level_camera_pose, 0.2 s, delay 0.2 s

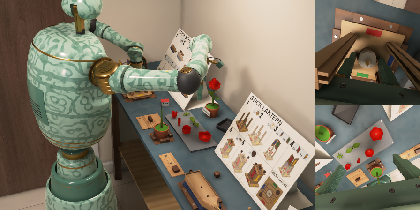R 178 909 1643, 0 100 0, -1 0 -100, 110. L -106 1109 2040, 0 100 0, -35 0 93, 50. Base. Camera 1143, 0 51 86, 100 0 0
R544727661500600500499500400110 L473777760500600500465500593050 B500500500

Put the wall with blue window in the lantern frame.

L473774760500600500465500594050
